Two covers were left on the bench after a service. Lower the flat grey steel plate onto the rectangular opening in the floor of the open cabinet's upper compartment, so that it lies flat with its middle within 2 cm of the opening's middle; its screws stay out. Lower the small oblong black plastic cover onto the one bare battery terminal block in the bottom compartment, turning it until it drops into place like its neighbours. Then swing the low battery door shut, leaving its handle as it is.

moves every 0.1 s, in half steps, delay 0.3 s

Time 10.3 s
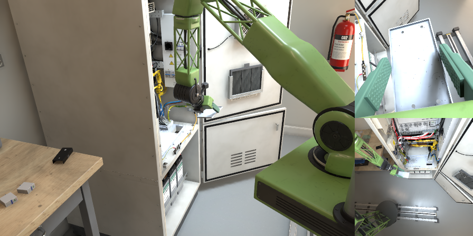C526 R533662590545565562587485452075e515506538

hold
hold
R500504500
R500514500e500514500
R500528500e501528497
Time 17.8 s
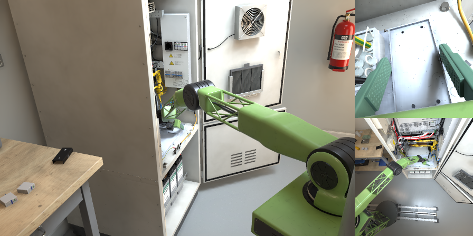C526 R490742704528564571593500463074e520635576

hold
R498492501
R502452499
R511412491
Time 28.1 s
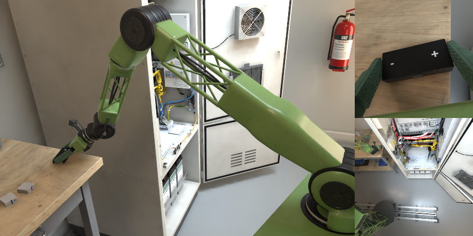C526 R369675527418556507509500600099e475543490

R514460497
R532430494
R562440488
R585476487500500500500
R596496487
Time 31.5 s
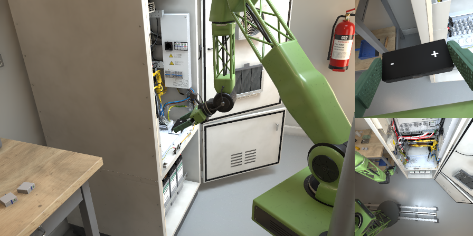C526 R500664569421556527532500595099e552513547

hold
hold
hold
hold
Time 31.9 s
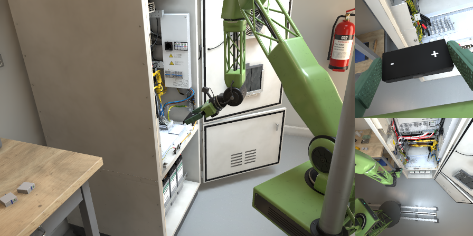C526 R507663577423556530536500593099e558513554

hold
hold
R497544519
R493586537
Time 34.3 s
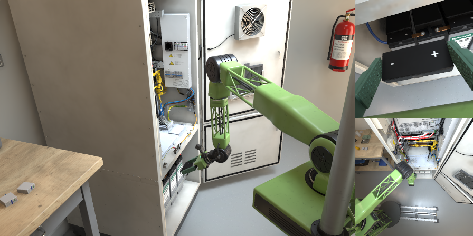C526 R500769621423555531537500593099e548618602

R467582546
R450568546499502498500
R435546542
R424528537
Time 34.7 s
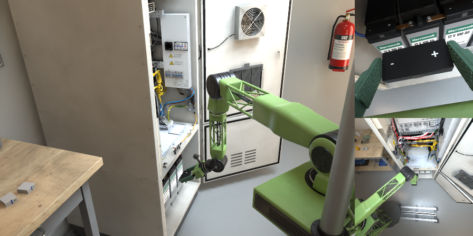C526 R495789631423555530537500593099e548639603

R419514535
R422508532
R452504520
R483498507
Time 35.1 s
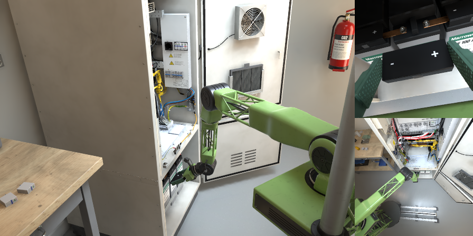C526 R479797640423556531537501593099e539649598

hold
hold
hold
hold
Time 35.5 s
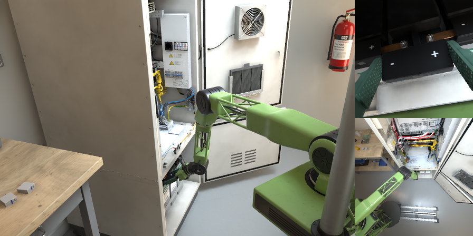C526 R473798642423556531538500593099e535650596

R499500498
hold
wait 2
R476500514505500513500
R453500528511500526500
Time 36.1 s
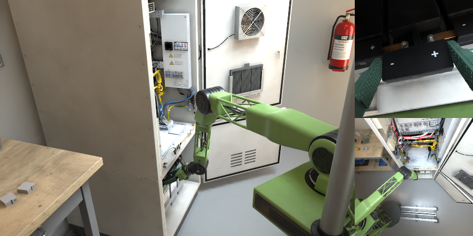C526 R473798642423556531538500593099e535650596

R452504526510500524500
R463504521509500518500
R476508514505500511500
R484510509
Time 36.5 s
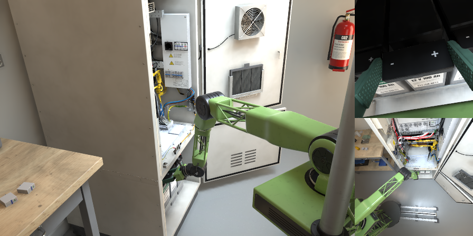C526 R465798646417544533537500593099e534660594

R489504505
R490502502501500497500
R493502503497500488500
R494504502492502481500
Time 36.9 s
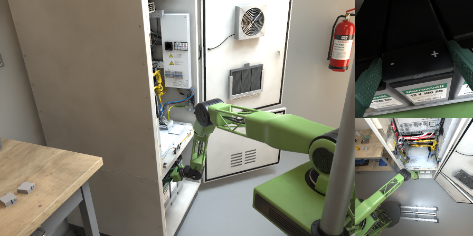C526 R461799649415539534537501593099e534666593

R494504502492502480500
R494508502492500481500
R496508502495500489500
R498510501498500496500
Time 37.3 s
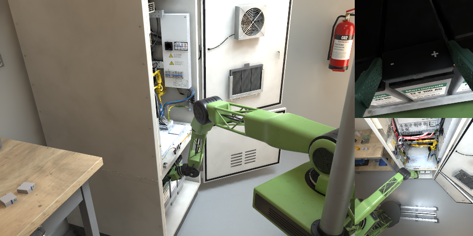C526 R460800649420551533538500593099e531660592

R498510501
hold
hold
R498510501
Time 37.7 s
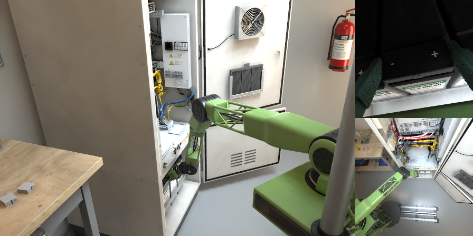C526 R460802649423556531537500593099e530659592

R500518500
R500524500
R500524500
hold
hold
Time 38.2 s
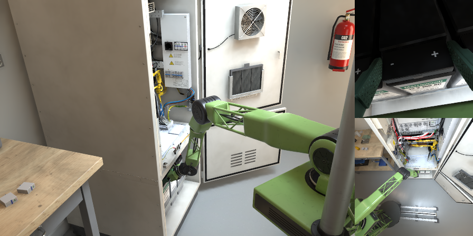C526 R460804649423555531537500593099e530662592

R497510499
R497498499
R497496499
hold
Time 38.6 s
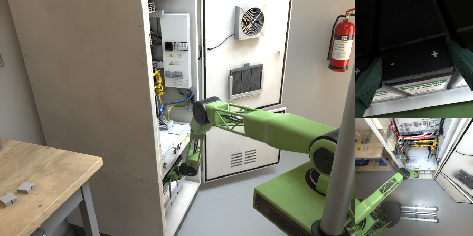C526 R460804649422555531538500593099e530662592

hold
R500498500499500498504
R500500500499500498510
hold
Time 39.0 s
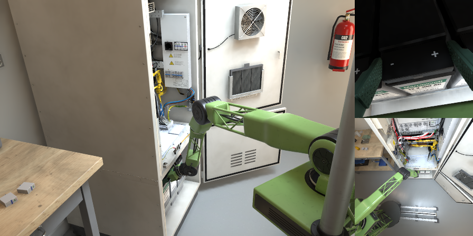C526 R460804649423555531538500593099e530661592

R502498499
R511482495
R524468490
R555476480
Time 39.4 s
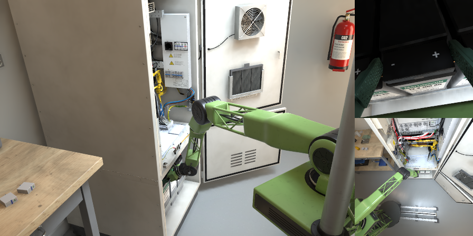C526 R460803649423556531537500593104e530661592

R582492467500500500481
R593496462
R593496462498500501460
R583490475493500505460
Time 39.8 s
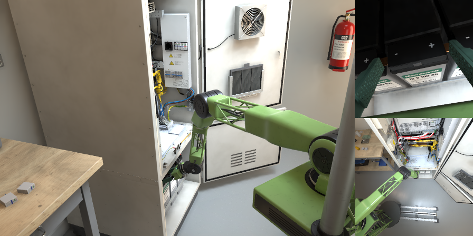C526 R471799645423556532538500593102e535652596

R571482489489502509500
R553478498483504516500
R540476503476506521500
R536474509472506522500
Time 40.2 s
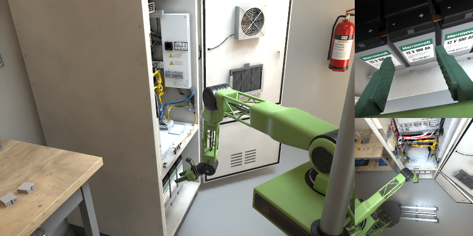C526 R490796639422555530539505592050e547648602

R535470512472506522500
R536470514474508521500
R533472512476508521500
R520482507486504514500
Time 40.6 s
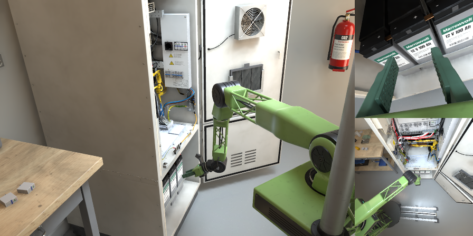C526 R498790641415547524541529587051e558647606

R507494501496500506500
hold
hold
hold
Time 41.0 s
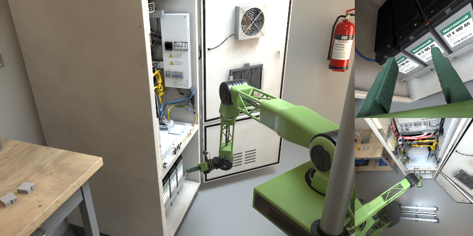C526 R503786642411541522540543581051e565647608

hold
B501499497
B504494489
B510486478
B516479466
B521474455
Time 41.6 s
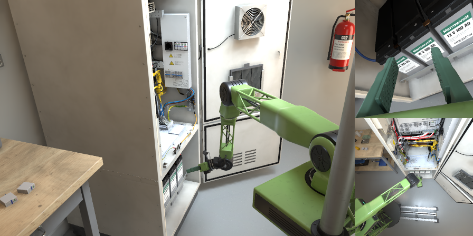C526 R504786643411540523540542581051e568647610

B527469446
B533465439
B538462432
B542462427
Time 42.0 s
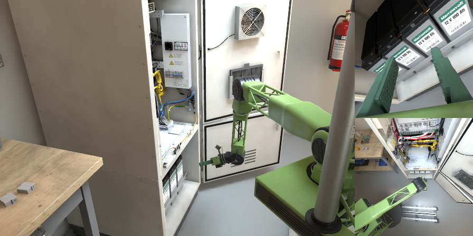C526 R534786667415540533550542576051e597647629

B546463424
B549465424
B550469425
B550473428
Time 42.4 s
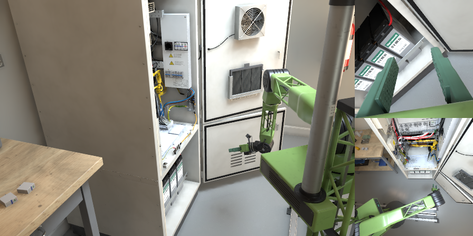C526 R594786704424540550564543564051e648647654

B547477432
B543482439
B538487447
B532490456
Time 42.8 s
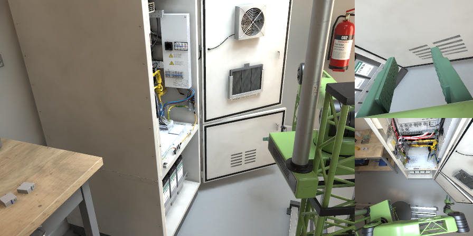C526 R659786731437540566577543547051e699647671

B524494466
B516497478
B507498490
hold
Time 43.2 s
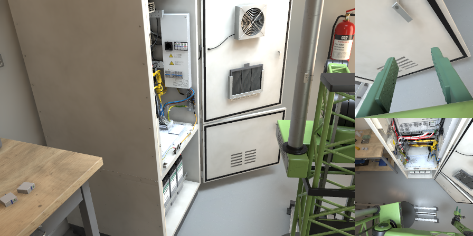C526 R703786742448540575583543535051e729647676

hold
hold
hold
R496492534489496511460
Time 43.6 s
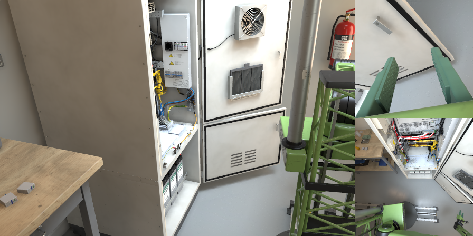C526 R710786743450540577584543533051e733647676

R493484568479494523460
R494480580476492527460
R495480578474492528463
R493478578474492528500
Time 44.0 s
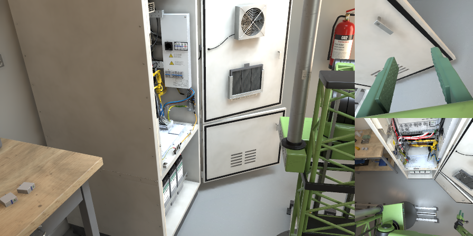C526 R710785748446541573581549532043e731647677

R493478578476494527500
R495478578476494527500
R492478577476494527500
R486482572478494526500
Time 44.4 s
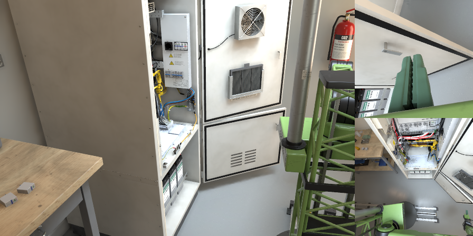C526 R708780766433542562567570525000e728653678

R477484565481496523500
R455490564488498513500
R429494563
R420498554
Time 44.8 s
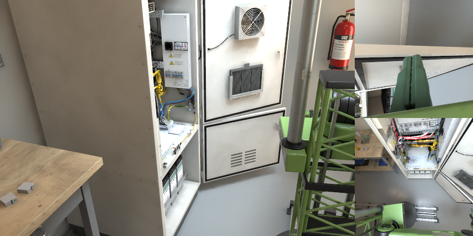C526 R706776782422538551550585514000e723671677

R427498538
R453500506
R478500472
R502496447500502500500
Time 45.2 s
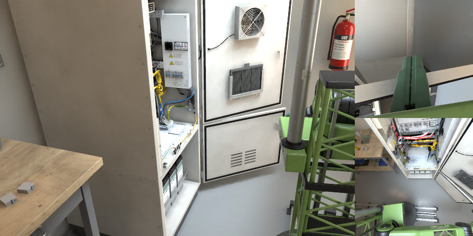C526 R691775794421537548547588511000e711679679

R511496431499502498500
R518496417
R522498405499502498500
R520496399497502497500
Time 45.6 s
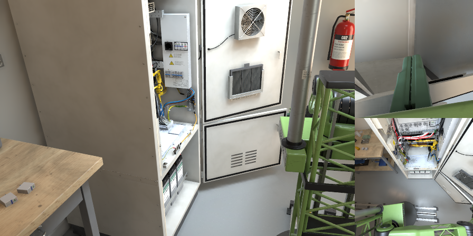C526 R688774787421536550547588511000e713664682

R517496394
R515496393498500496500
R512496392
R510494390497500499500
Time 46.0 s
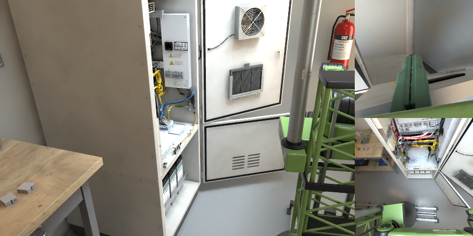C526 R692774767423538551549587509000e721647681

R507498389497500497500
R503496391497498497500
R497494391497496497500
R492494391496496495500
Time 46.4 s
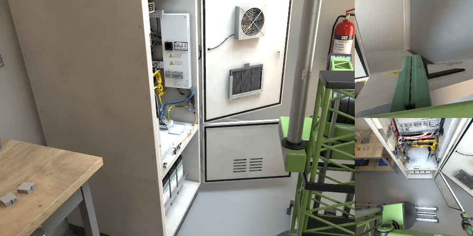C526 R694773742424540552550586508000e729636678

R492494391496496495500
R488496390497494497500
R482494391497494497500
R478494392496494495500
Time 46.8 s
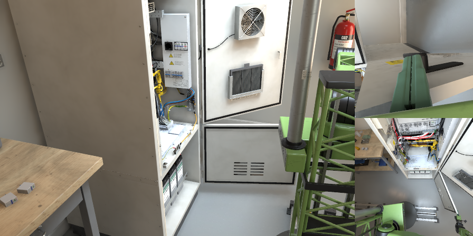C526 R694771718425544550553584506000e736628675

R474494394496494495500
R470494394498494494500
R466494395498492496500
R460492395497488497500
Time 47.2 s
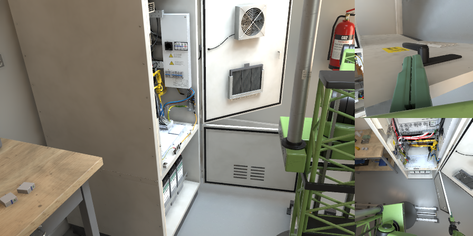C526 R690770694425547546556583506000e742625672

R456492397496486495500
R451492399496484495500
R447492401497482497500
R441492403498480496500
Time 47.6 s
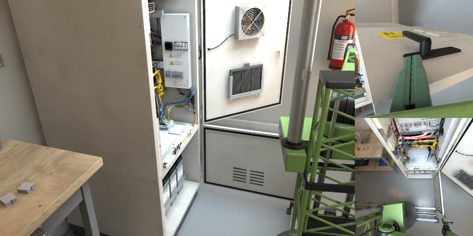C526 R682768671424550541558581508000e744624670

R436490407498480496500
R429490410498478496500
R427490415498478496500
R419492423498476496500
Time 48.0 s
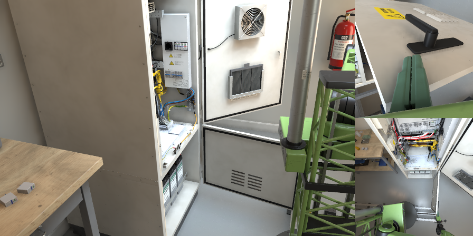C526 R669766649421554530559579515000e742627672

R409494431497472499500
R404494439497472499500
R402494445499472498500
R401496452500474500500
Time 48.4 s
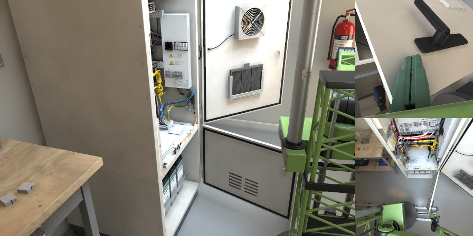C526 R652764631419556516558577524000e727632679

R403496457500476500500
R406496465500478500500
R407496468500480500500
R413498473500482500500
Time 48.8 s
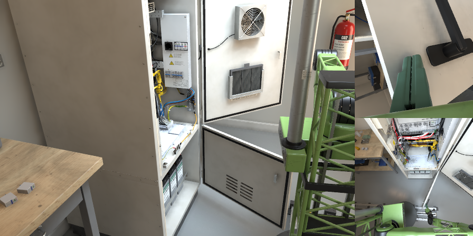C526 R631763620418557499553577535000e696635690

R421498480500486500500
R427498484500488500500
R432500487500490500500
R447500491500492500500
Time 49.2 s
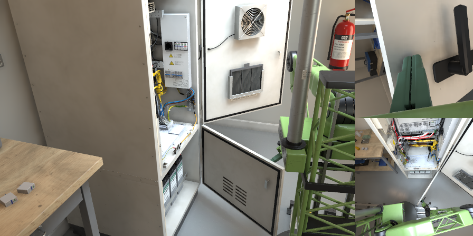C526 R611762613419557487547577543000e662636694

R475500497
R496498500
hold
R500500500
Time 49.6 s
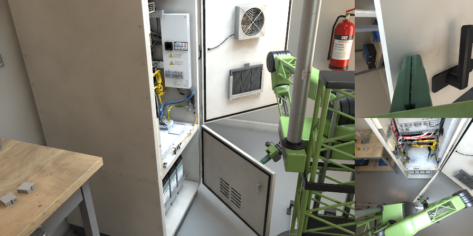C526 R598762611421558481544577546000e642635694

R503500501
R504500505 B499500502
R507500508500502500500 B497501504
R511500511 B496501506
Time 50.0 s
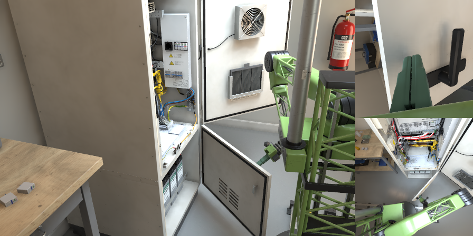C526 R598762611420557481544577546000e642635694

R517500515500504500500 B495501508
R521500520500504500500 B495501510
R522500523500504500500 B493501512
R528500526500506500500 B492502514
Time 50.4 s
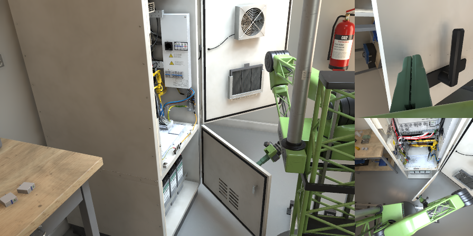C526 R598762611420557481544577546000e643634692

R530500527500506500500 B491502515
R534500531500508500500 B490502517
R540500534500508500500 B489503519
R540502535500508500500 B488503520
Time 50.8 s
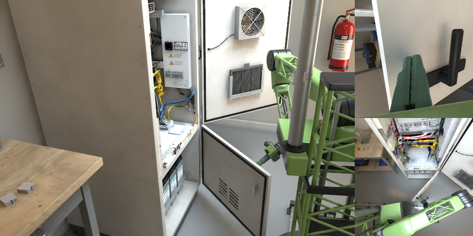C526 R598762611420557481544577546000e645631689

R543500537500508500500 B488503521
R546500540500508500500 B488504522
R546500540500510500500 B487504523
R549500541500510500500 B487504523
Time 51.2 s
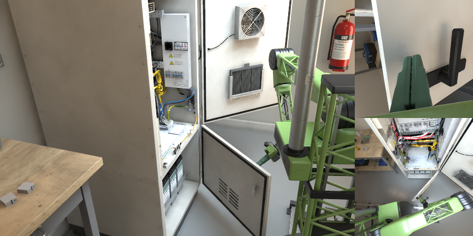C526 R598762611420557481544577546000e647629685

R551500540500510500500 B487504523
R551500540500510500500 B487505523
R550498538500508500500 B487506523
R549502541500508500500 B487505523
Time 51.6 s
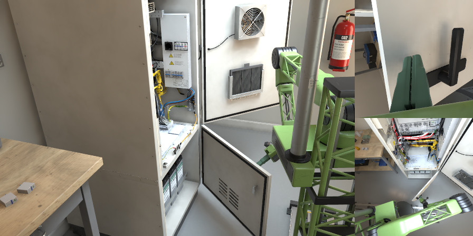C526 R598762611420557481544577546000e649625679

R550500538500510500500 B488505522
R547500537500510500500 B489505521
R544500534502508499500 B489505521
R543500532502508499500 B490505520
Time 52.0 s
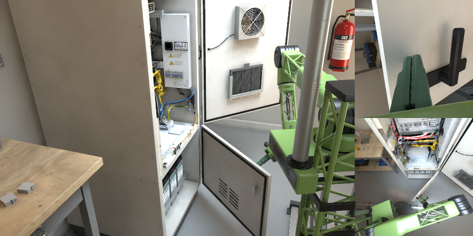C526 R598762611420557481544577546000e650622673

R538500530499506498500 B490505518
R537500528500506500500 B491504516
R534500525500506500500 B492504514
R531500522500506500500 B494504513
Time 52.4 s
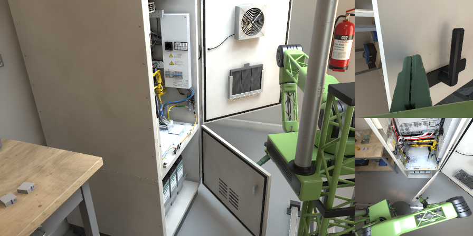C526 R598762611420557481544577546000e650620668

R522500517500504500500 B495503511
R520500513500504500500 B496502509
R515500511 B497502507
R509500507500502500500 B497502505
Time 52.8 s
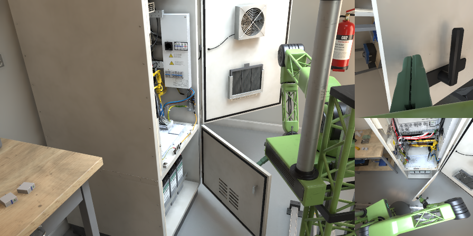C526 R598762610420557481544577546000e651618665

R504500505
hold
hold
hold
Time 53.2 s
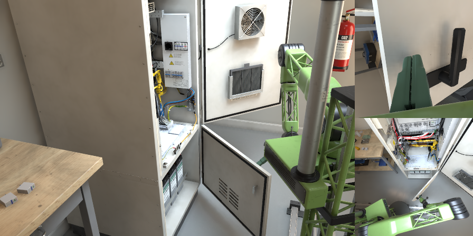C526 R597762610420557481544577546000e651618663

hold
R485500500500498500500
R467500498500494500500
R461500499500494500500
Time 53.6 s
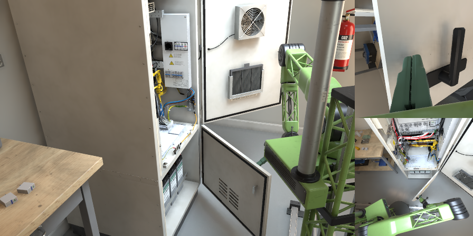C526 R598762610420557481544577546000e651618663

R461500501500494500500
R455502501500494500500
R446502500500494500500
R437500504
